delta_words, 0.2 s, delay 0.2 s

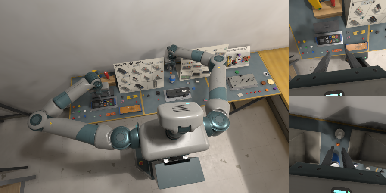R 240 1172 764, 10 99 2, 98 -10 16, 32. L -306 1005 417, 0 100 1, 98 0 18, 62. Base. Camera 1265, -1 92 38, 100 1 0

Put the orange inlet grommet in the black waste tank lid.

R right 2 away 1 L right 1 away 1 B500500500
